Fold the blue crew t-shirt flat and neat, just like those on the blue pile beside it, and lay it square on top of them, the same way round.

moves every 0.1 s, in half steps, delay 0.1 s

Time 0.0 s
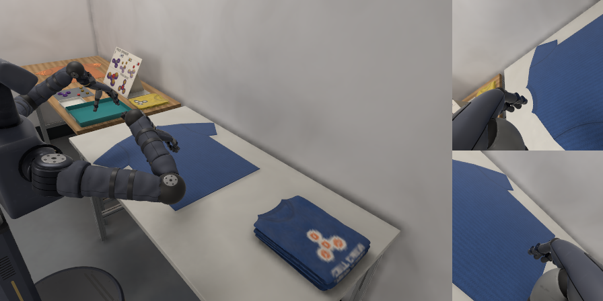C531 R440667516500600500566500575096t515488623i521606624m504606625r487607622l472604602e464644432 L361653596500600500434500425096t515512623i521394624m504394625r488393622l472396602e275647582

hold
E491497
E467490
E434480
E401470
E378462
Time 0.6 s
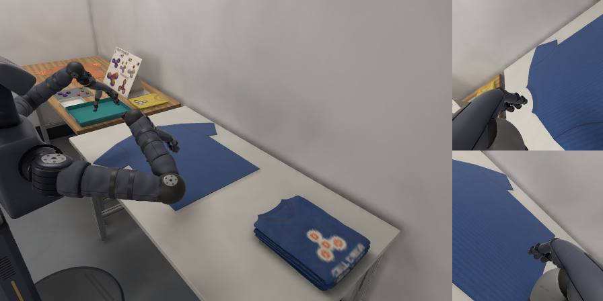C531 R440667516500600500566500575096t515488623i521606624m504606625r487607622l472604602e464644432 L361653596500600500434500425096t515512623i521394624m504394625r487393622l472396602e275647582

E369460
E376462
E397468
E430478
hold
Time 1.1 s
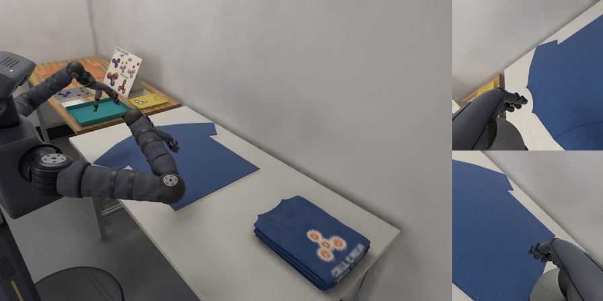C531 R440667516500600500566500575096t515488623i521606624m504606625r487607622l472604602e464644432 L361653596500600500434500425096t515512623i521394624m504394625r488393622l472396602e275647582

hold
hold
hold
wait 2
R502500498
R511496484500502500500
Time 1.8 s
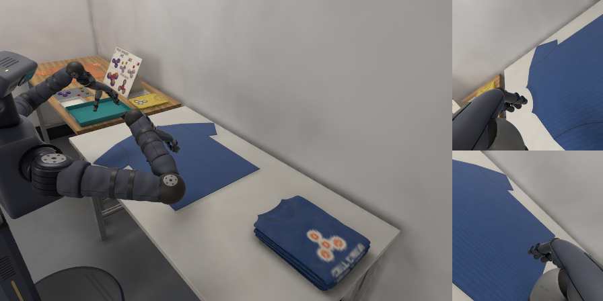C531 R440667516500600500566500575096t515488623i521606624m504606625r487607622l472604602e464644432 L361653596500600500434500425096t515512623i521394624m504394625r488393622l472396602e275647582

R523492469500506500500
R532490457500508500500
R536490454500510500500
R538488450500510500500
R540486446500510500500
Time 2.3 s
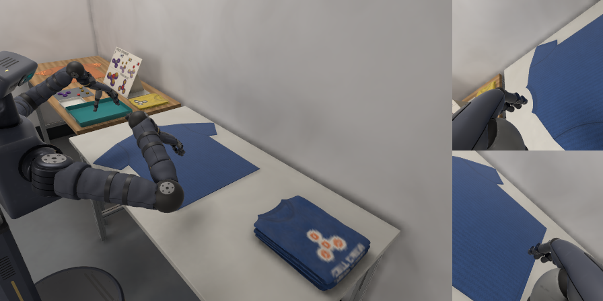C531 R447665506500600500571500570096t515488623i521606624m504606625r487607622l472604602e464642421 L361653596500600500434500425096t515512623i521394624m504394625r488393622l472396602e275647582

R545486440500512500500
R549486436500512500500
R551484434500512500500
R553484432500514500500
R555484430498514500500
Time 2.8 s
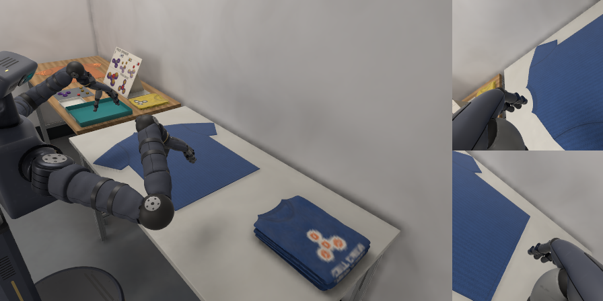C531 R460661490500600501578500562096t515488623i521606624m504606625r487607622l472604602e460639401 L361653596500600500434500425096t515512623i521394624m504394625r488393622l472396602e275647582

R555482428498514500500
R557482426500514500500
R557482426500514500500
R557482426500514500500
R557482426500514500500
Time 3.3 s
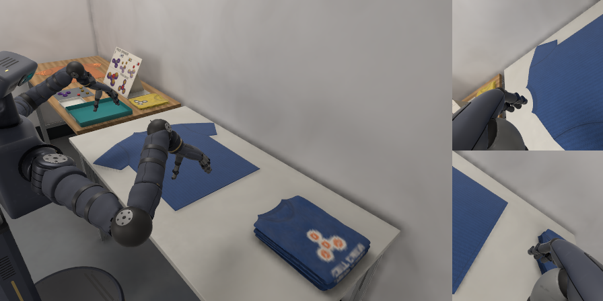C531 R476656470500600500586500551096t515488623i521606624m504606625r487607622l472604602e450633382 L361653596500600500434500425096t515512623i521394624m504394625r487393622l472396602e275647582

R555482426500514500500
R555482426500514500500
R555482428500514498500e471494469
R553484432500514498500e475496477
R551484434500514500500
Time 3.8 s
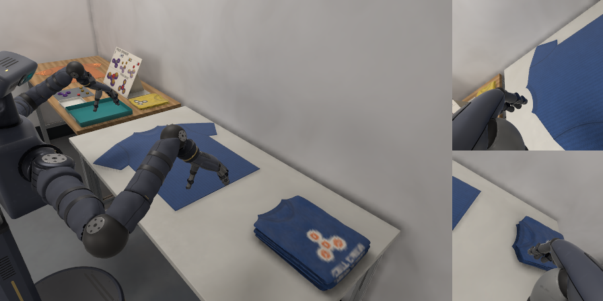C531 R491651450500600500592500540096t515488623i521606624m504606625r487607622l472604602e440628370 L361653596500600500434500425096t515512623i521394624m504394625r487393622l472396602e275647582

R549486436498512500500
R547486440500512500500
R544486444500512500500
R540488448500510500500
R536488452500508498500
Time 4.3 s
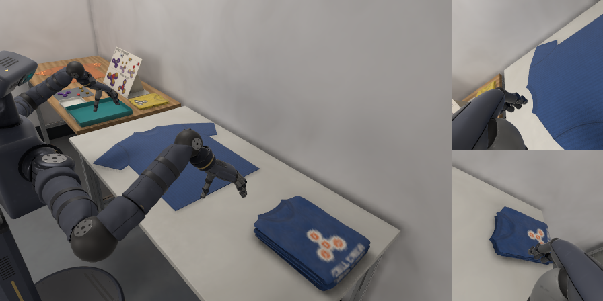C531 R504648434499600500596501529096t515488623i521606624m504606625r487607622l472604602e435627366 L361653596500600500434500425096t515512623i521394624m504394625r487393622l472396602e275647582

R532490457498508498500
R526492465498508500500
R515496481
R506498494
hold
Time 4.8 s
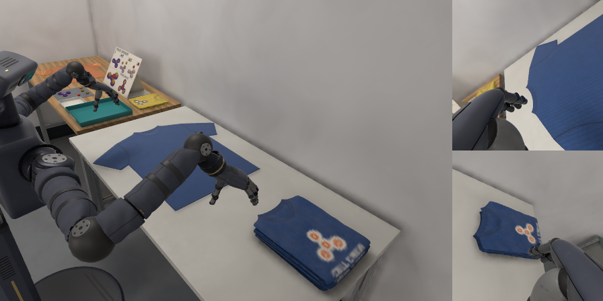C531 R511646425499600500597501523096t515488623i521606624m504606625r487607622l472604602e434626365 L361653596500600500434500425096t515512623i521394624m504394625r487393622l472396602e275647582

hold
E502501
E518511
E547529
E582549
E610566
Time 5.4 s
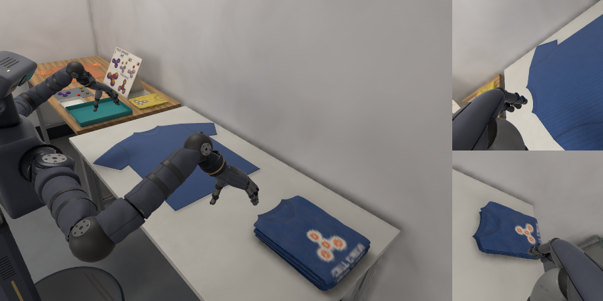C531 R511646425500600500597500523096t515488623i521606624m504606625r487607622l472604602e435626365 L361653596500600500434500425096t515512623i521394624m504394625r488393622l472396602e275647582

E624574
E621573
E602561
E568541
hold
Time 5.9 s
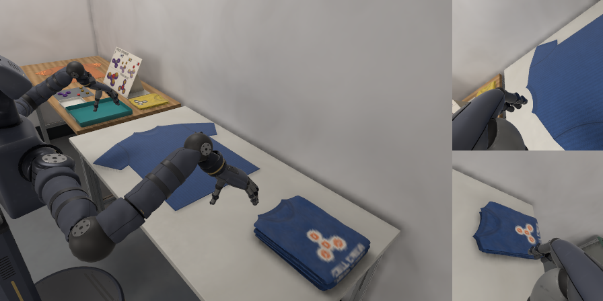C531 R511645425500600500597500523096t515488623i521606624m504606625r487607622l472604602e435626365 L361653596500600500434500425096t515512623i521394624m504394625r487393622l472396602e275647582

hold
hold
hold
hold
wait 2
R500494500 L500494500
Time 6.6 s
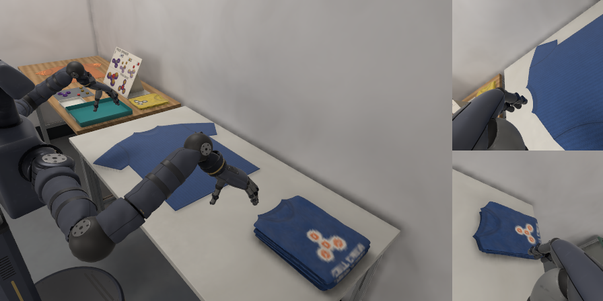C531 R511645425500600500597500523096t515488623i521606624m504606625r487607622l472604602e435626365 L361653596500600500434500425096t515512623i521394624m504394625r487393622l472396602e275647582

R500484500e500486500 L500482500e500484500
R500468500e499468499 L500468500e499468499
R497456500e497454497 L499456499e497454500
R497448500e501456501 L499448499e501452501
R500446500e503460503 L500446500e504454502
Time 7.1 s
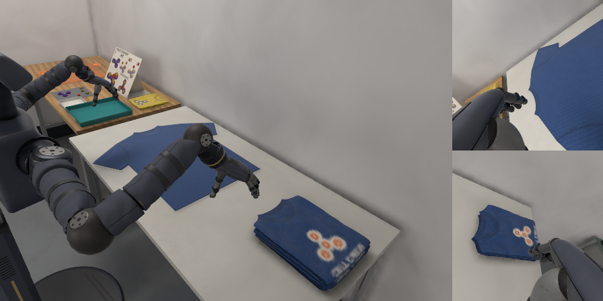C531 R510638425500600500597500523096t515488623i521606624m504606625r487607622l472604602e435620365 L361645596500600500434500425096t515512623i521394624m504394625r487393622l472396602e275640582

R501450501e503458503 L501450501e504456502
R501460499e499460499 L500460500e500460500
R499460499e499460499 L499462499e500462500
R499460499e499460499 L500462500e500462500
R500462500e499462499 L500462500e500460500
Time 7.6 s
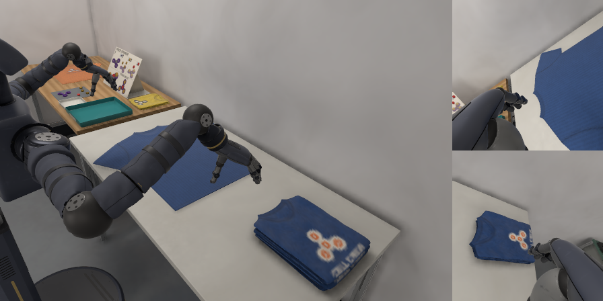C531 R511625425500600500597500523096t515488623i521606624m504606625r487607622l472604602e435609366 L361633596500600500434500425096t515512623i521394624m504394625r487393622l472396602e276629582

R501462501e499462499 L500462500e499462499
R500462500e499458499 L500462500e497460500
R500470500e496460496 L500470500e496464498
R499482499e496470496 L499482501e495474497
L500494500
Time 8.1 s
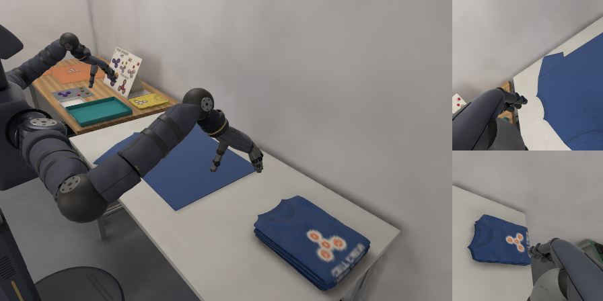C531 R511616425500600500597500523096t515488623i521606624m504606625r487607622l472604602e435598366 L361623596500600500434500425096t515512623i521394624m504394625r487393622l472396602e276618582

hold
L500500500
hold
hold
R492512512500498500500t500503501i500498501m500499500r500499500l500499500 L498510494t500497501i500502501m500501500r500501500l500501500
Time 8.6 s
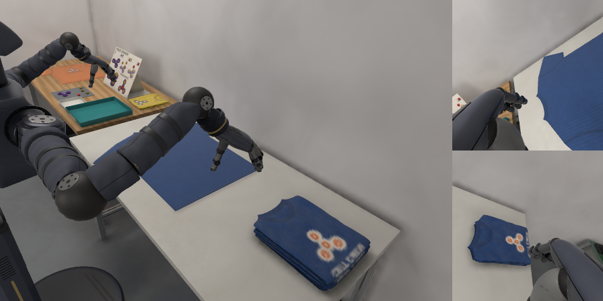C531 R511616425500600500597500523096t515488623i521606624m504606625r487607622l472604602e435597365 L361623596500600500434500425096t515512623i521394624m504394625r487393622l472396602e275617582

R482528524500496500500t500509502i500496501m500498500r500497500l500498501 L496524490500502500500t500492502i500504501m500502500r500503500l500502501
R477538531500494500500t500504501i500498501m500499500 L497534487t500496501i500502501m500501500
R475542535501492499500t500512503i500493502m500494501r500496500l500498502 L495538486t500487503i500507502m500506500r500504500l500502502
R472546538501492499500t499500500i500498500m500499500 L495542486500502500500t500499500i500502500m500501500
R469550541500492500500t500506501i500496501m500499500r500496500l500497502 L495546483t500493501i500505501m500502500r500504500l500503502
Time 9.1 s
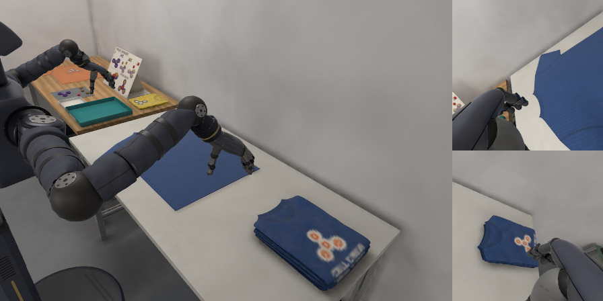C531 R505625432500600500596500528088t515497626i521600626m504602626r488602622l472602604e433596364 L360631593500600500433500426088t515502626i521400626m504398625r488397622l472398604e272619580

R468554545500492500500t500497498i500500499m500498499l500498501 L496550480500502500500t500504498i500500499m500503500l500502501
R467558548500490500500t501501500i500499500m500499500r500496500l500498501 L496552480500504500500t500497500i500502500r500505500l500503501
R464560550500490500500t500511501i500493501m500496500r500497500l500498501 L494554481t500502499i500500499r500503500l500502501
R463562552500490500500t500501499i500497500m500495500r500495500l500498501 L494556478500502500500t500497500i500501500m500501500r500505500l500503502
R461564553501490501500i500498499l500497501 L493560477500502500500t500486501i500507501m500504500
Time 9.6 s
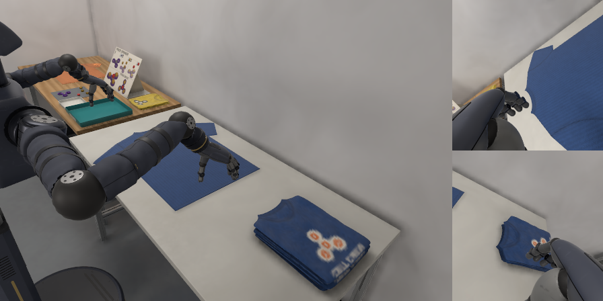C531 R496640445500600500593500536079t515503626i521594627m504600625r488597622l472598606e434596365 L359645588500600500431500428084t515501625i521403626m504401625r488403622l472403606e265623577

R460566554501488501500t500496498i500500499m500495500r500495500l500496502 L493560477500504500500t500498499i500505500m500505500r500505500
R458566556500488500500t500501499i500498499m500495500r500496500l500498501 L494560478t500500499m500505500r500504500l500502501
R458568556500488500500t500504500i500496500m500495500r500495500l500495502 L494562476499502499500t500502499i500501499m500505500r500505500l500504501
R461568556500490500500t500505500i500495500m500495500r500496500l501496501 L494564476499504499500t500498500i500503500m500505500r500504500
R461568556500490500500t500505500i500495500m500495500r500495500l500496501 L494562476500504500500t500496500i500504500m500505500r500505500l500505501
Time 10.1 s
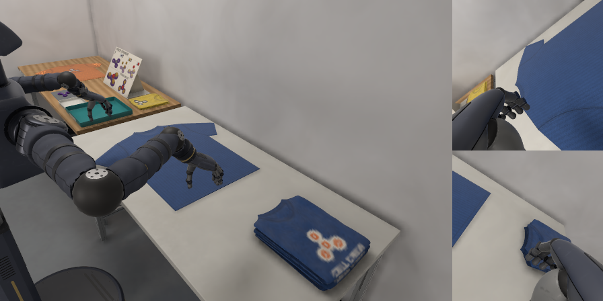C531 R485658460500600500589500546073t515503624i521591625m504592625r488590622l472592608e440598370 L357662582500600500429500430072t515496624i521409625m504408625r488410621l473410609e260626573

R458568556501488499500t500504500i500495500m500495500r500496500l500496501 L493560477t500496500i500505500m500505500
R460568554501488499500t500505500i500495500m500495500r500495500l500495500 L494560478500502500500t500496500i500504500m500505500r500505500l500504500
R461564553500490500500t500505500i500495500m500495500 L494560478500504500500t500496500i500504500m500505500l500503500
R463562552500490500500t500504500i500495500m500495500r500495500l500496500 L494558478t500496500i500505500m500505500r500505500l500504500e493512493
R464560550500490500500t500504500i500496500m500495500l500497500 L494556478500502500500t500496500m500505500
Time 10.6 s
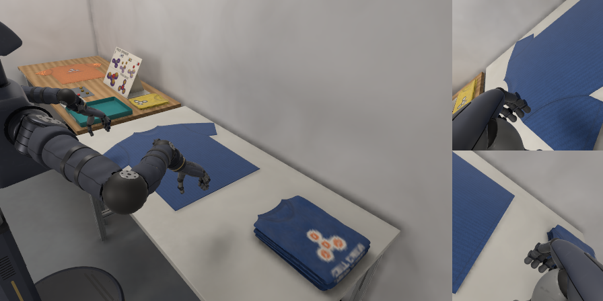C531 R475677475500600500584500555058t515510624i521583625m504584625r488583622l473584609e449607381 L355679576500600500427500432059t515490625i521416626m504416625r488417621l473416609e257631569

R465560548500490500500t500505500m500499500r500495500l500496500 L496552480500504500500t500496500i500505500m500505500r500505500l500504500
R468556545500490500500t501516498i500492499m500496499r500497500l500497500 L496550480t500496500i500505500m500504500
R469552544500492500500t500504500i500495500m500495500r500496500l500497500 L494546481500502500500t500496500i500505500m500505500r500504500l500504500
R471548539500492500500t500501500r500498500 L495542483t500496500
R474542537501492499500t500502500i500498500m500499500r500497500l500497500e510528539 L495540486500502500500t500494499i500504499r500503500l500503500
